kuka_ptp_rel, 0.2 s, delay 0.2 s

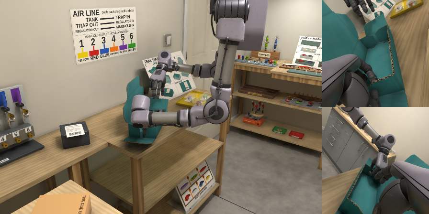R joints 1 14 97 -117 90 100, 375 -120 145, 3 20 -98, 8 98 21, 96, tips 15 -11 123, 26 106 124, 5 105 125, -11 40 66, -27 38 59. L joints -2 7 85 -135 73 105, 391 112 29, -3 -5 -100, -39 92 -3, 0, tips 14 -38 108, 21 -50 109, 5 -45 63, -12 -43 55, -28 -40 51. Torso joints 776. Base. Camera 50 1217 638, 21 -90 -38, -97 -23 0

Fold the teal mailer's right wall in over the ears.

R: PTP_REL {A1 -0.38, A2 2.30, A3 -1.44, A4 3.32, A5 -1.41, A6 -1.61}
R: SET_thumb({thumb_x 0.1, thumb_y 2.4, thumb_z 1.0})
R: SET_index({index_x -0.9, index_y -7.2, index_z 1.1})
R: SET_middle({middle_x 0.0, middle_y -3.8, middle_z 0.1})
L: PTP_REL {A1 -0.01, A2 -0.14, A3 -0.02, A4 -0.09, A5 -0.02, A6 -0.01}
